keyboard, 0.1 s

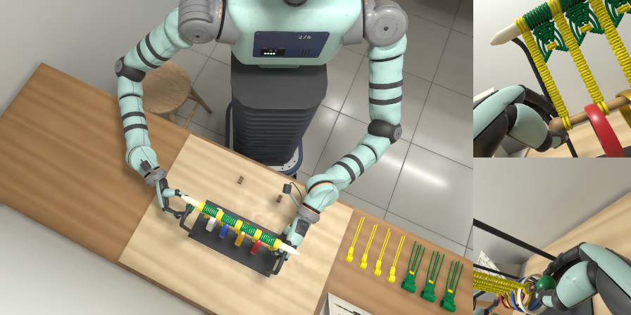R -140 961 157, 95 -7 -29, -24 41 -88, 18, tips 14 23 104, 18 53 105, 4 55 105. L 108 958 40, -54 73 -42, 13 57 81, 17, tips 13 -24 105, 18 -54 105, 3 -54 105. Base. Camera 1895, 0 95 30, 100 0 0

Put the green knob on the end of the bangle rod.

R> d1 k1 x15 L> x15
